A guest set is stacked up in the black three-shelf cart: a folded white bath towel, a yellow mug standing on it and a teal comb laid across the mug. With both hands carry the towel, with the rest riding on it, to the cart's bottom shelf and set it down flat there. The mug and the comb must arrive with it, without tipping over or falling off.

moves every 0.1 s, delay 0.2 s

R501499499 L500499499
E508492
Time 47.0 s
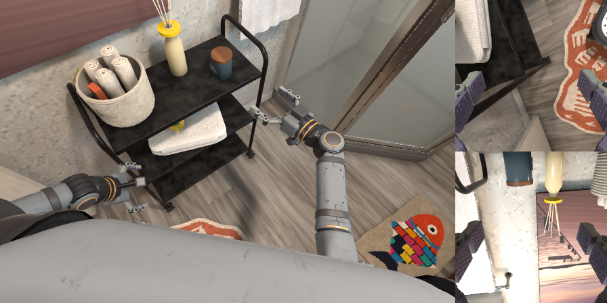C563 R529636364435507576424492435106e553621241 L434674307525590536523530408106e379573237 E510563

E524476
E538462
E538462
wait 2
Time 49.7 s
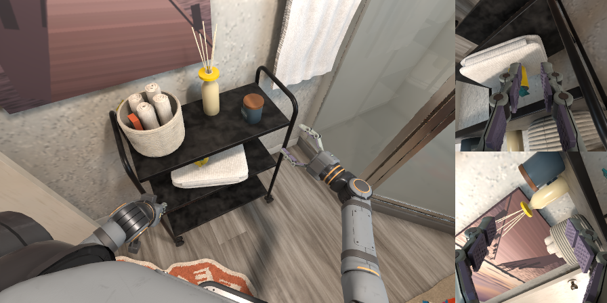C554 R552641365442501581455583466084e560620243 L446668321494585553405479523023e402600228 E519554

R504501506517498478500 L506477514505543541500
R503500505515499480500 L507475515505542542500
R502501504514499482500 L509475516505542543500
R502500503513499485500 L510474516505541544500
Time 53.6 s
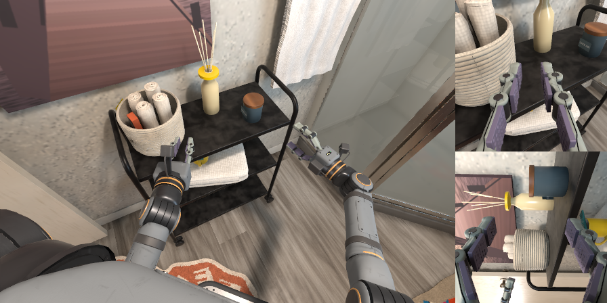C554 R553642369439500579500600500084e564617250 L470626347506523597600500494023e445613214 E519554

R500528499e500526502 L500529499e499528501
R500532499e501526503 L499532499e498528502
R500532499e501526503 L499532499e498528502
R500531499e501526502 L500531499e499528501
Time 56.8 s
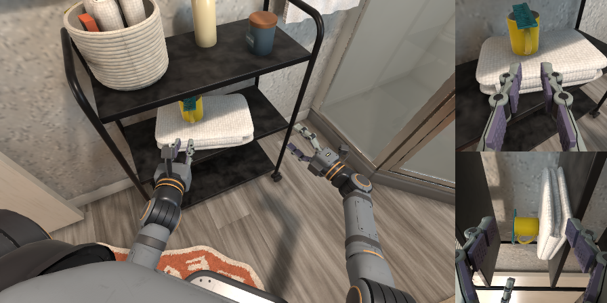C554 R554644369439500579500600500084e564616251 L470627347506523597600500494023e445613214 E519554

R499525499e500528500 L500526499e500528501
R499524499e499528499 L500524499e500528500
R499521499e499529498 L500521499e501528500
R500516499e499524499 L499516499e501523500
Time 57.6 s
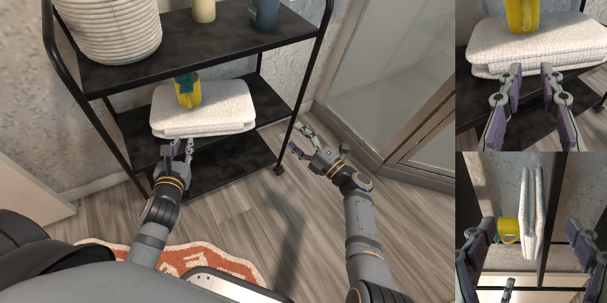C554 R553642369439500579500600500084e564617250 L470625347506523597600500494023e445613214 E519554

R500500499
L500500499
hold
hold
L494499511498498500500
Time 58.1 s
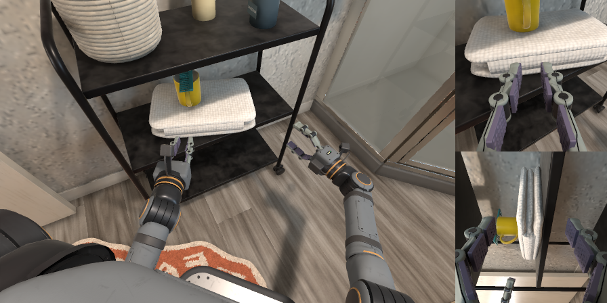C554 R554642369439500579500600500084e564617251 L470625348506523597600500494023e445613214 E519554

L488499525496497500500
L480498541493494499500
L474498551492493499500
L470497558491491499500
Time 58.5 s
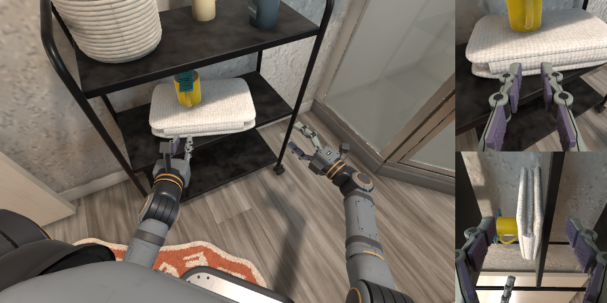C554 R554642369439500579500600500084e564617251 L469625351504525597600500496023e441615218 E519554

L468497561490490500500
L467497562489489500500
L467497562489489499500
L468498561488488499500
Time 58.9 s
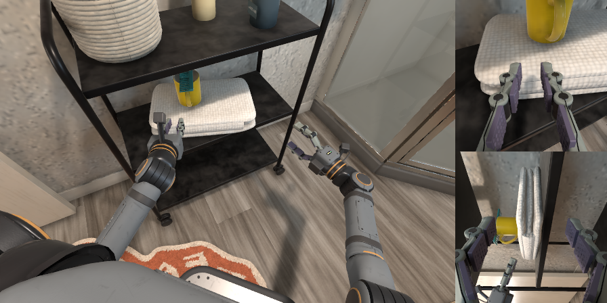C554 R554642369439500579500600500084e564617250 L460625368497534594600499504023e424619244 E519554

L469499559488488499500
L473501553488489499500
L478502545489490499500
L483504535
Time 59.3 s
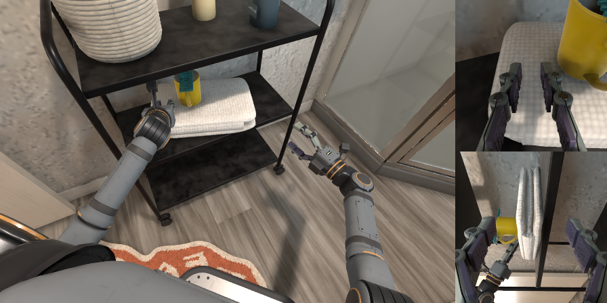C554 R554642369439500579500600500084e564617250 L450625388486546588599499516023e422617268 E519554

L489506526496496500500
L494507515
L498508507
L500507502
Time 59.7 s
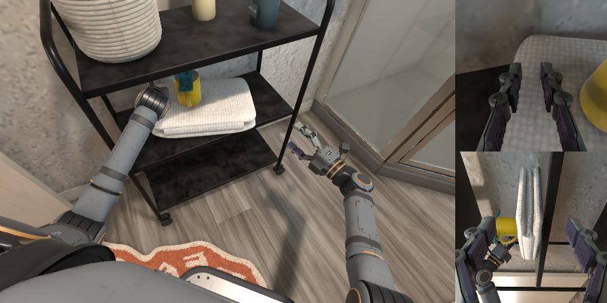C554 R554642368439500579500600500084e564617250 L443627402479554581597500525023e427615281 E519554

L500505500
L500503499
hold
hold
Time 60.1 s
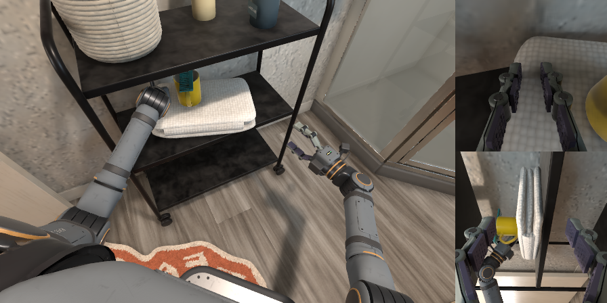C554 R554642369439500579500600500084e564617250 L442629404478554581597500526023e428615283 E519554

L500503493
L500503486499499500500
L501503477499498499500
L501503469499497499500
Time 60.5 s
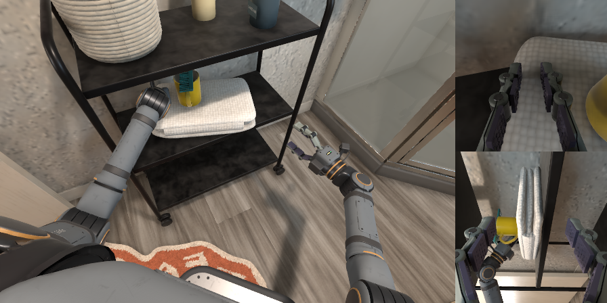C554 R554642369439500579500600500084e564617250 L442629403478554582597500526023e428615282 E519554

L502503463499496500500
L501503459498496500500
L502503457498495500500
L501503456498495500500
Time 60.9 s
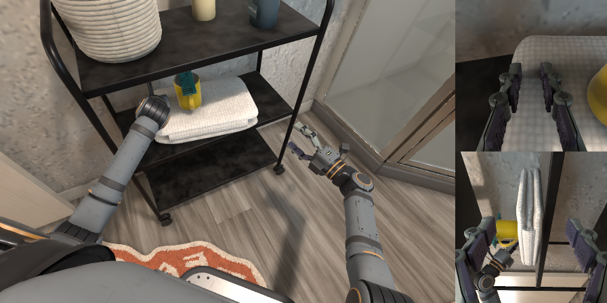C554 R554642369439500579500600500084e564617250 L443629394476553581596500529023e425616276 E519554

L501503456498495500500
L501503456498496499500
L501503459498496499500
L501503463499496500500
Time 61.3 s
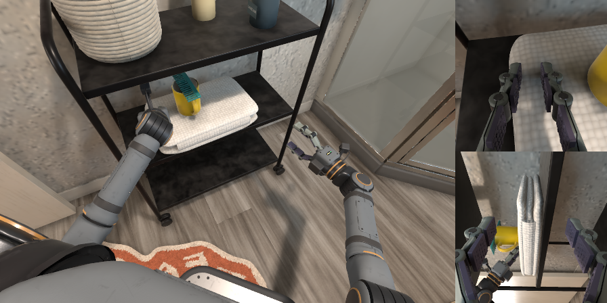C554 R554642369439500579500600500084e564617250 L443629380471553580594500534024e424618266 E519554

L500503469
L500503475498497500500
L500503483
hold
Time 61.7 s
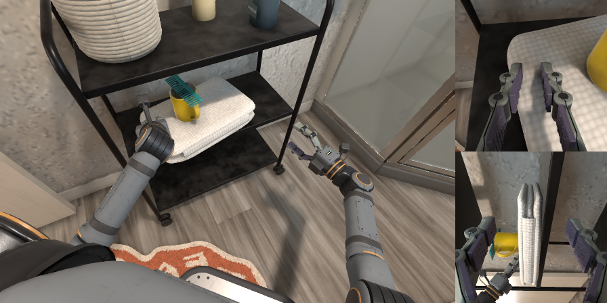C554 R554642369439500579500600500084e564617250 L444629369468553579593500537023e423620257 E519554

hold
hold
L499503491499499500500
L499503483499497500500
L499503473499495500500
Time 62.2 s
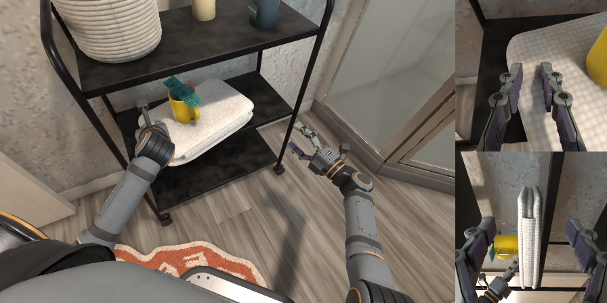C554 R554642369439500579500600500084e564617250 L444629367468554578592500539023e424620254 E519554

L499503465498493500500
L499503459498492500500
L499503455498491500500
L499503455498491499500
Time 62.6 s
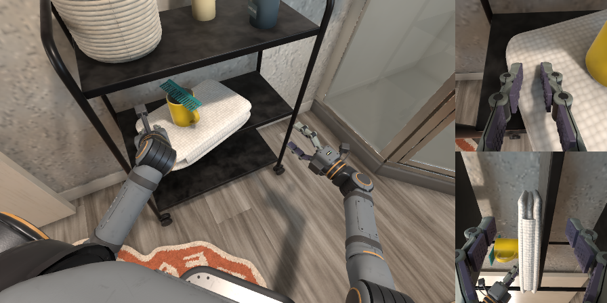C554 R554642369439500579500600500084e564617250 L444629360464553577591499542023e427621247 E519554

L498503458498492499500
L498503465498493500500
L498503472498494500500
L499503481
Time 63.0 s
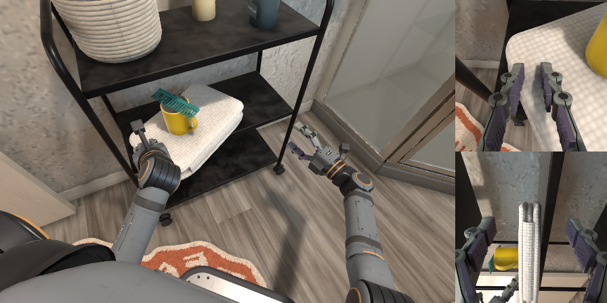C554 R554642369439500579500600500084e564617251 L444629347457553573586499551023e441621232 E519554

hold
L499502495
hold
hold
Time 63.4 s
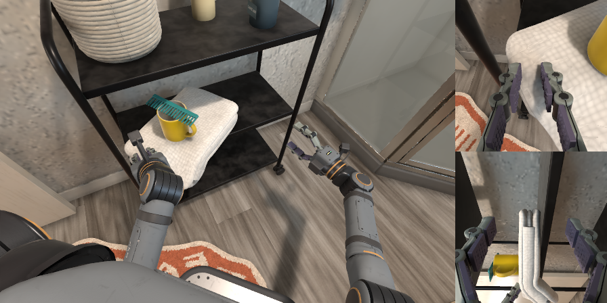C554 R553642369439500579500600500084e564617251 L443629340454554571584499555024e451618223 E519554

L500493499
L499487498501499500500
L494487495508496497500
L487494490515491494500
L482503485522489490500
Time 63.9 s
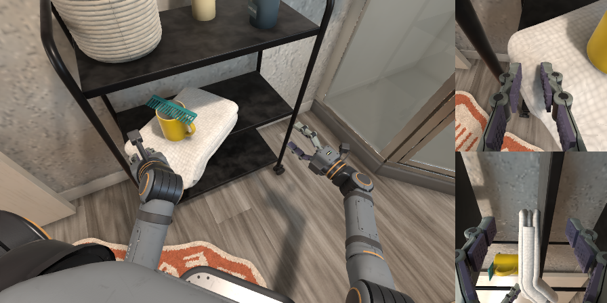C554 R554642369439500579500600500084e564617250 L443628339454554570583499555023e453618223 E519554

L482508483526488487500
L486511482528491484500
L491512482528494482500
L496514484527497479500
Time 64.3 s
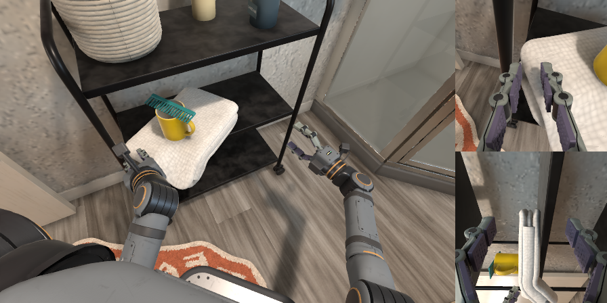C554 R554642369439500579500600500084e564617251 L439627336450544575576480562023e448614215 E519554

L500515486526499477500
L502515489525500475500
L503515493524500474540
L503513497523500473540
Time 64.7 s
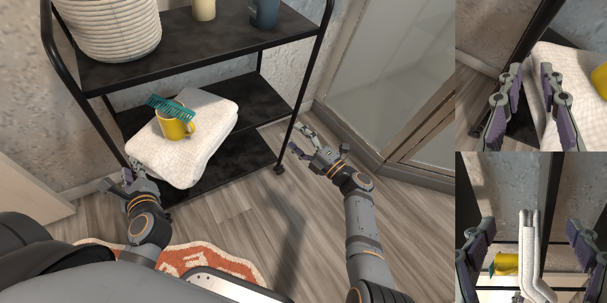C554 R554642369439500579500600500084e564617251 L436632331454529584565446554023e440606205 E519554

L502511501524499474540
L502509503524497474540
L503507503524497474540
L506506501523498474540
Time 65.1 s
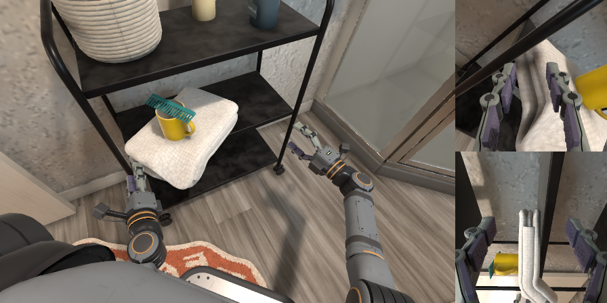C554 R554642369439500579500600500084e564617251 L437636329461518590545418536044e435604204 E519554

L508507498521500475527
L510509494517501477500
L511509492513502480500
L509507493508502486500
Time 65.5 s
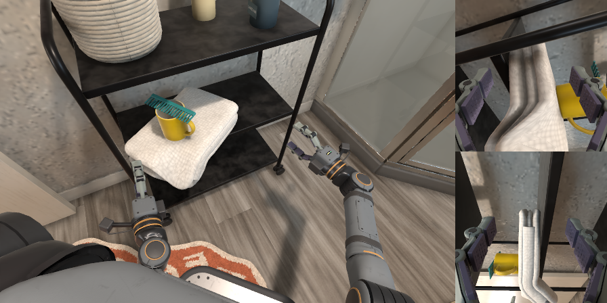C554 R554642369439500579500600500084e564617251 L439639330462505592518402513098e437606206 E519554

hold
hold
hold
hold
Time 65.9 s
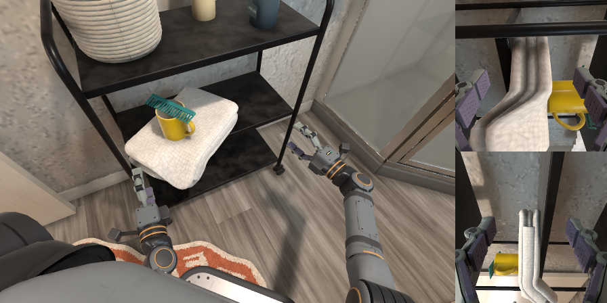C554 R554642369439500579500600500084e564617251 L442642328464501593500400501098e441606205 E519554

L502499509
L504499518
L506499526501499501500
L507499528
L507499525
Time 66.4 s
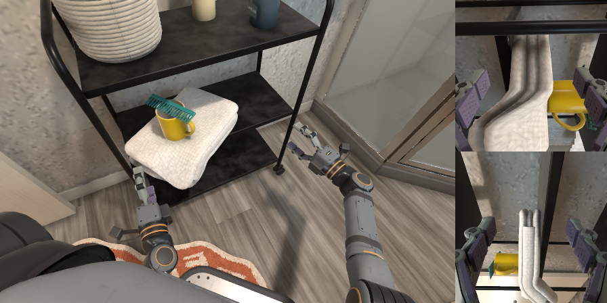C554 R554642369439500579500600500084e564617251 L442642330464500593500400500098e441607207 E519554

L506499521
L504499513
hold
hold
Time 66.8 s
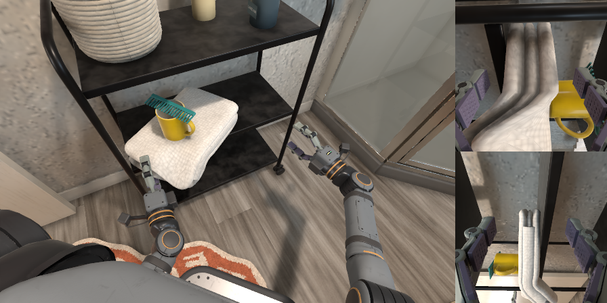C554 R554642369439500579500600500084e564617251 L445642339463499593501400500098e443613213 E519554

L500499500500500500460
L500499499500500500460
L500499499500500500460
hold
L500499500500500500460
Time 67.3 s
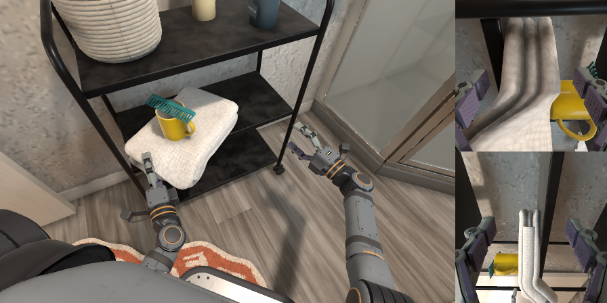C554 R554642369439500579500600500084e564617251 L445642340463500593501400500098e443614215 E519554

L500499500500500500467
hold
hold
hold
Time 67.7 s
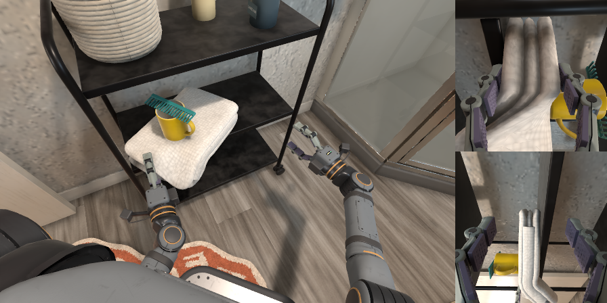C554 R554642369439500579500600500084e564617251 L445642340463500593501400500064e443614215 E519554

L500497500498500501500
L500494500495500503500
L500491500492500504500
L500489500490500505500
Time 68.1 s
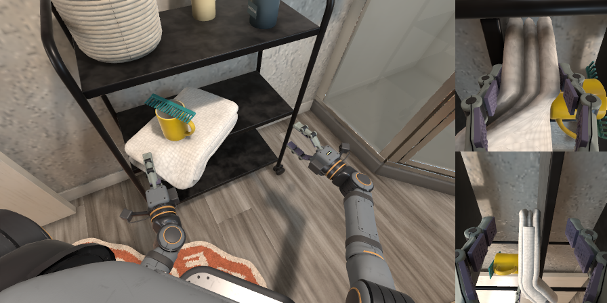C554 R554642369439500579500600500084e564617251 L445641340463500593501400500063e443614215 E519554

L501488501489500506500
L501487501489500507500
L501487502489500507500
L502488503489500507500
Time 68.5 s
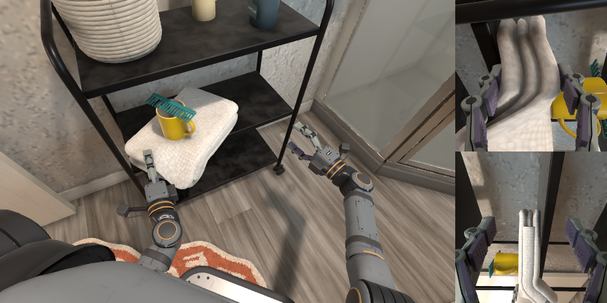C554 R554642369439500579500600500084e564617251 L445638341463508592507401512063e443612213 E519554

L504491510
L507494518
L509497525499500501500
L510498527
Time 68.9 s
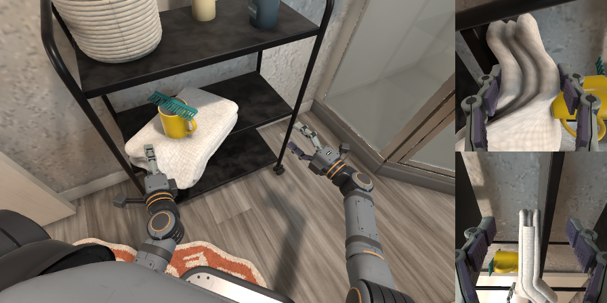C554 R554642369439500579500600500084e564617251 L446635342462517591514404524063e446613213 E519554

L508499525
L507499522
L505499514
hold
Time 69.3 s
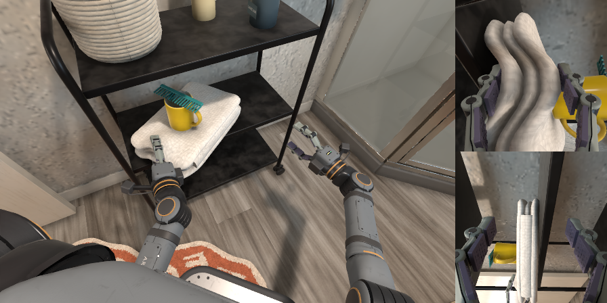C554 R554642369439500579500600500084e564617251 L449634350461518590516405526063e449617221 E519554

hold
hold
L506499506501504499500
L512499512501508499500
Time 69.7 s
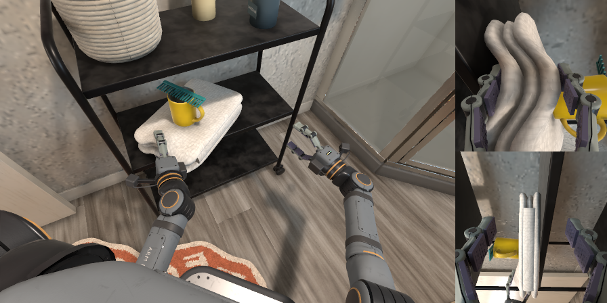C554 R554642369439500579500600500084e564617251 L450634353461518591516405525063e449619224 E519554

L517498519500513499500
L519498523500516500500
L518498524500518500500
L516499525501518499500
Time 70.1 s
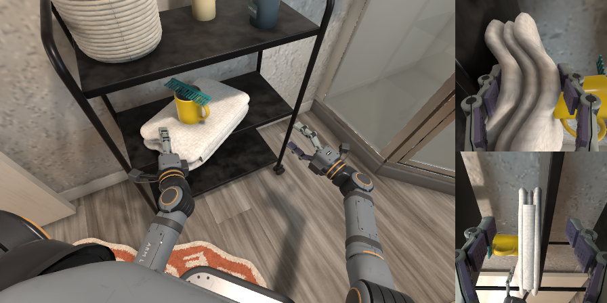C554 R554642369439500579500600500084e564617250 L454634358469518593517405524063e448620226 E519554

L513498524501519499500
L509498522501518499500
L505498520500519500500
L501498518500518500500
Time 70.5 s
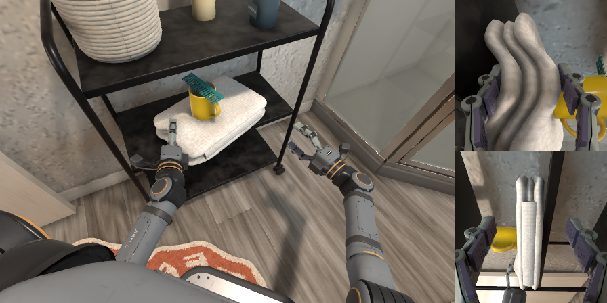C554 R554642369439500579500600500084e564617250 L459634366490518598522404520063e437621233 E519554

L498498516500517499500
L495498513501515499500
L494498510500513499500
L494498507500510500500
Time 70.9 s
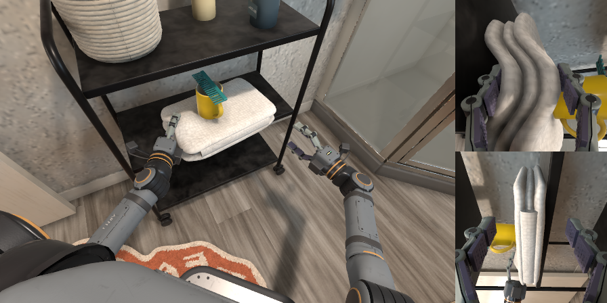C554 R554642369439500579500600500084e564617250 L459634372510518598525404515063e420617242 E519554

L496498503500506500500
L498498501
hold
hold
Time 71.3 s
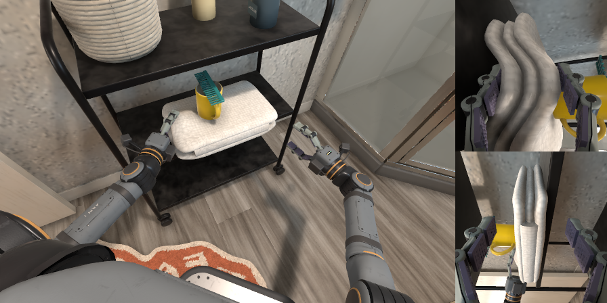C554 R554642369439500579500600500084e564617250 L457634374520518596527404512063e409611248 E519554

hold
R492498507
R484498515
R476497524500499500500
R473497527
R474497528
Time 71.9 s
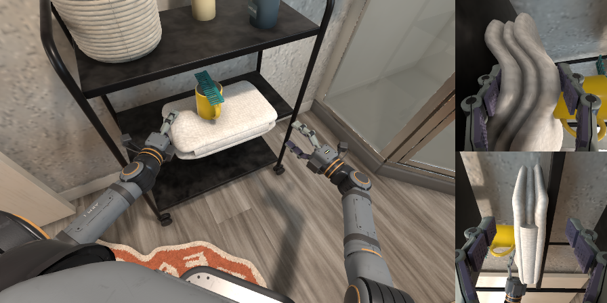C554 R552642370439500579500600500084e563616252 L457634374520518596527405512063e408611248 E519554

R477498526500499500500
R481498521
R485498517
R491499510
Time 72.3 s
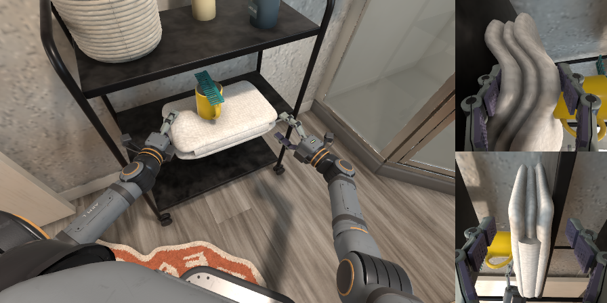C554 R543642380438499578499600500084e561610262 L457634374520518596527405512063e408611248 E519554

R496499505500500499500
hold
R500498499500500499466
hold
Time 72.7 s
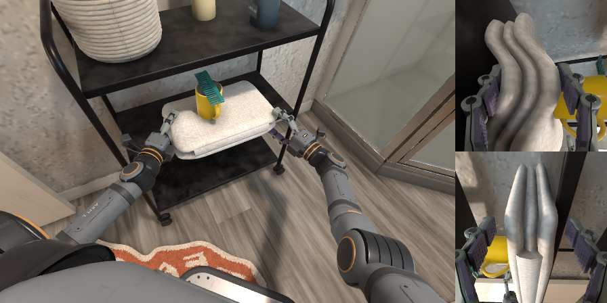C554 R539642384437499578500600500084e561604269 L457634374520518596527404512063e408611248 E519554

hold
hold
hold
hold
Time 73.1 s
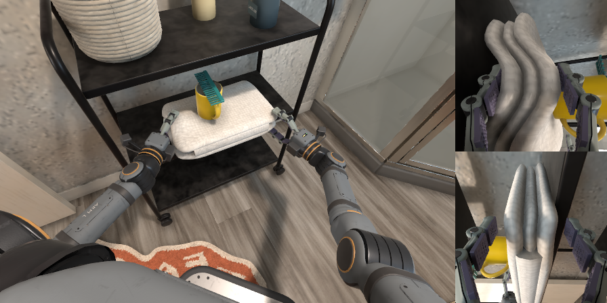C554 R539642384437500578501600500077e561604269 L457634374520518596527405512063e408611248 E519554

hold
hold
hold
hold
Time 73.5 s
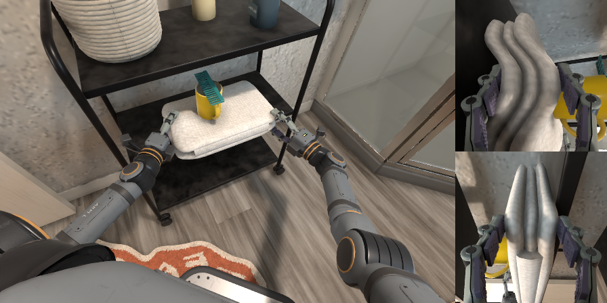C554 R539642384437500578500600500063e561604269 L457634374520518596527405512063e408611248 E519554

R505497497500499500500 L505497495501500499500
R509495495 L509495490501499498500
R514492490500497500500 L514493482502498497500
R515488486500496501500 L516491474502497496500
R513487480500494501500 L515490463503495495500
